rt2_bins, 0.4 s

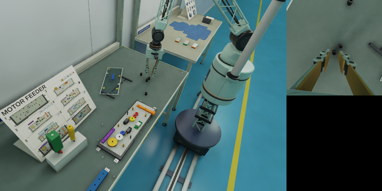R 546 290 858, 0 0 -100, 86 50 0, 31. Base. Camera 113 1393 1705, 28 -68 -68, -86 -49 13

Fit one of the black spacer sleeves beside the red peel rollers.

0 128 128 119 128 128 128 210 128 128 128
